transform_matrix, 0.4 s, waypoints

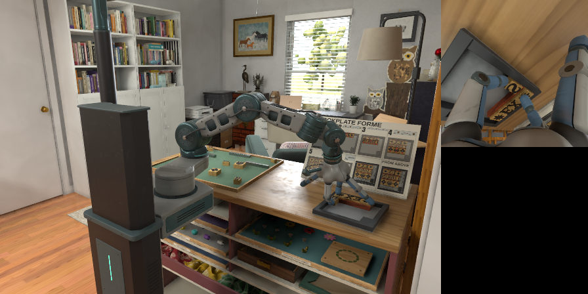R 422 -450 38, 34 -3 -94, 94 -8 34, 41, tips 0 -30 158, 124 0 138, 0 30 158, -124 0 138. Base. Camera -655 -725 500, 78 57 -26, 59 -81 -1
matrix: 0.085 0.936 0.341 0.422 0.996 -0.080 -0.026 -0.450 0.003 0.342 -0.940 0.038; gripper: 0.041; thumb: 0.000 -0.030 0.158; index: 0.124 0.000 0.138; middle: 0.000 0.030 0.158; ring: -0.124 0.000 0.138
base: 0.000 0.000 0.000

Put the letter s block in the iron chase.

matrix: 0.084 0.936 0.343 0.425 0.996 -0.080 -0.027 -0.451 0.002 0.344 -0.939 0.038; ring: -0.124 0.000 0.139
